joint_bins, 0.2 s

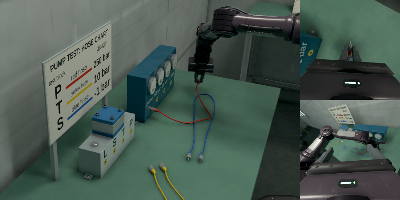R joints 84 62 -24 141 -73 19 -29, 361 -62 513, 44 75 -50, 66 -64 -38, 110. L joints 89 11 -117 74 -41 5 -88, 567 -45 58, 17 -34 -92, -90 -44 0, 14. Torso joints 760. Base. Camera -76 1661 887, 41 -79 -46, -88 -48 4

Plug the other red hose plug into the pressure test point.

128 128 128 128 128 128 128 255 135 154 131 155 123 116 140 0 128 128 128 128
